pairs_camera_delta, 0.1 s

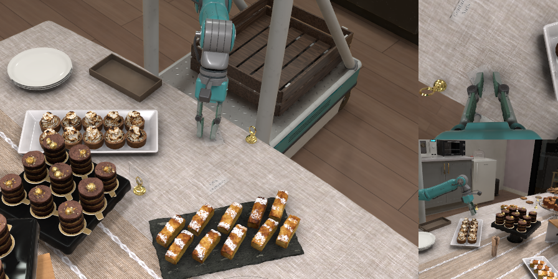R -6 -21 1527, -10 92 38, -99 -15 8, 20. Camera 1828, 5 -71 -70

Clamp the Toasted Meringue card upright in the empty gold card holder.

position x=-10 y=-11 z=+14 rotation rx=+0.4 ry=-8.6 rz=-7.7 grip=-1
